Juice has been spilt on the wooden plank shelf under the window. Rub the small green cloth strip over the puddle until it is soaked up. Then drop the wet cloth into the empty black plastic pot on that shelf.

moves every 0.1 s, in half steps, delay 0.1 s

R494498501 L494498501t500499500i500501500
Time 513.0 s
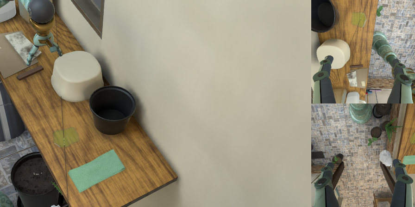C548 R384698418500600500584500554083t500451596i500549597e323673426 L452704469500600500416500446083t500550596i500451597e417679519

L503506495497498498500
L515518483493496493500t500499500i500501500
L531534469487494487500t500496501i500506502
L543546456480494483500t500499500i500501500
L549554451477492481500t500495501i500507502
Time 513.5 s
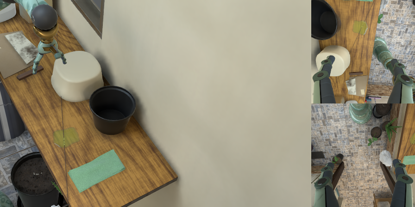C548 R384698418500600500584500554083t500451596i500549597e323673426 L458710464506600493418501443082t500547597i500454598e418681518

L553558448477492481500t500485503i500523503
R494500501 L553558448477492481500t500494502i500508502
L553556448477490481500t500482501i500527499
L553556448475490480500t500501499i500498499
L553558448475492480500t500488498i500518496
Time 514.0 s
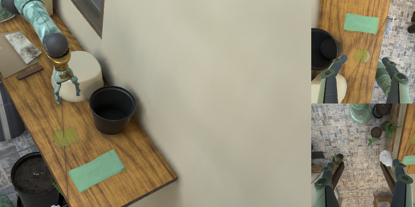C548 R384698418500600500584500554083t500451596i500549597e323673426 L474725450525593474423503436044t500531600i500476600e424687513

L553558448477492481500t500506498i500491497
L553556448477490481500t500510498i500486498
L551556447475490480500t500510498i500482498
L550556449476490478500t500505499i500490499
L543548456480492483500t500502499i500494499
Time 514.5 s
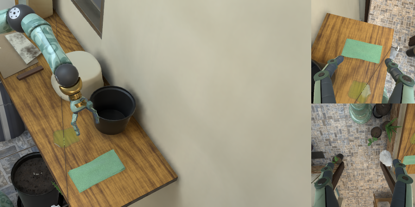C548 R384698418500600500584500554083t500451596i500549597e323673426 L489741436543579458429501430064t500539597i500464598e429696503

L533538466484494488500
L519522481489496491500
L504508493
hold
hold
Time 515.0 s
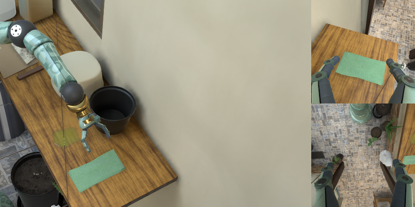C548 R384698418500600500584500554083t500451596i500549597e323673426 L497748429552571452432500427069t500540596i500460597e431703494

hold
hold
hold
L492494502
L489494503
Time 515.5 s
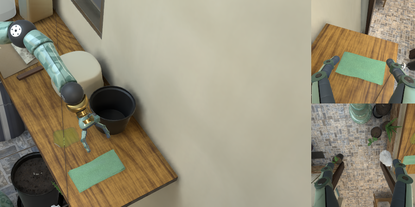C548 R384698418500600500584500554083t500451596i500549597e323673426 L497748429552571452432500427069t500540596i500460597e431703494

hold
hold
hold
R496502502e508514491 L494500501
R496514502e511540471 L494510501e500516496
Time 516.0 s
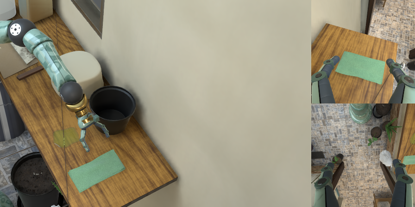C548 R384698418500600500584500554083t500450596i500549597e323673426 L496748429552571452432500427069t500540596i500460597e431703495

R494528501e515568460 L494526501e500530493
R494540499e517584461 L494540501e498540492
R496550500e518588467 L494550501e499544490
R496550502e516580474 L493548503e500546493
R495544504e514566485 L495540504e501544494
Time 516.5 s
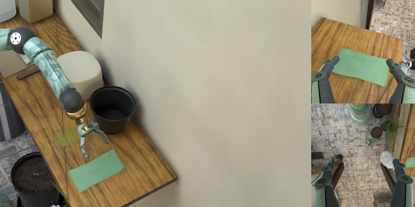C548 R384708418500600500584500554083t500450596i500549597e326689417 L496758429552571452432500427069t500540596i500460597e430710494

R493540503e509554494 L495536504e500542493
R494538501e507548500 L494536501e500544493
R494540501e507546500 L493540500e500546493
R496542502e504544500 L494540501e501544494
R496540502e504542500 L494536501e501542494
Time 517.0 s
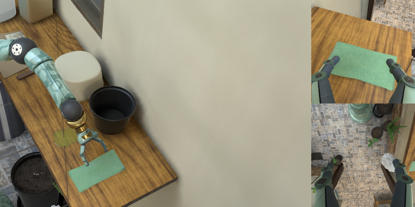C548 R384720418500600500584500554083t500450596i500549597e327704415 L496769429552571452432500427069t500540596i500460597e430720493

R494536501e504540500 L494536501e500542496
R494532501e505540503 L493532503e499540494
R494524501e507534507 L493522503e498534496
hold
hold
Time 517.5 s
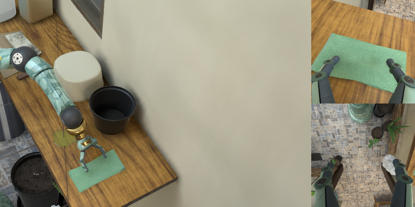C548 R384728418500600500584500554083t500450596i500549597e327714415 L496778429552571452432500427069t500540596i500460597e430730493

hold
L494500501
hold
L494502501
L493514503
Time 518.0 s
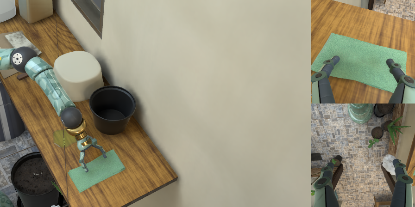C548 R384728418500600500584500554083t500450596i500549597e328714415 L496778429552571452432500427069t500540596i500460597e430730493

L492526502
L492528502
L493522500
L493518500
L494516501
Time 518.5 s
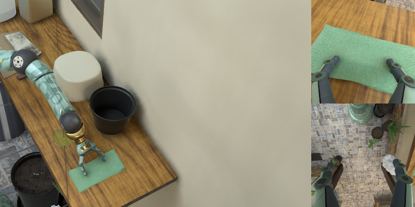C548 R384728418500600500584500554083t500450596i500549597e328714415 L496784429552571452432500427069t500540596i500460597e430732492

hold
hold
Lt500494500i500505500
hold
Li500506500
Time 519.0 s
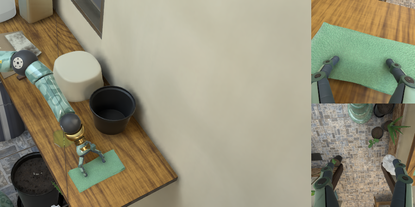C548 R384728418500600500584500554083t500450596i500549597e328714416 L495785429552570452432500427068t500539596i500460596e430732492

Li500506501
Li500507501
Lt500499501
Lt500502501
hold
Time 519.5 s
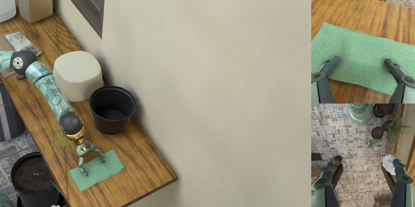C548 R384728418500600500584500554083t500450596i500549597e328714416 L495785429552570452432500427065t500537596i500462596e431733492

L494506501i500506500
Lt500492501i500513501
Lt500473497i500538492
Lt500458487i500553473
L496506502t500458479i500548463
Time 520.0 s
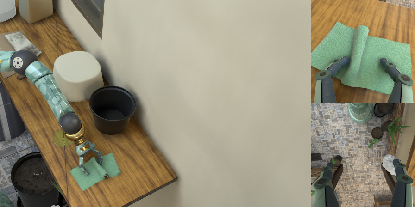C548 R384728418500600500584500554083t500450596i500549597e328714416 L495785429552570451432500427029t500524596i500485595e430732492

Lt500469478i500530472
Lt500472479i500527476
Li500528475
Lt500472477i500528472
L495498504t500471475i500529469
